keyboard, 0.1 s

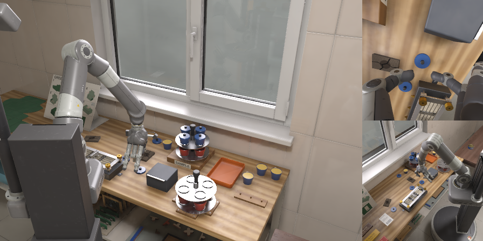R -219 1009 1464, 0 100 -1, -27 -1 -96, 37, tips 0 -31 158, 30 123 159, 0 29 160, -30 123 159. Base. Camera 1098, 0 48 88, 100 0 0

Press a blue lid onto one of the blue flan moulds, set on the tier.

> a1 f4
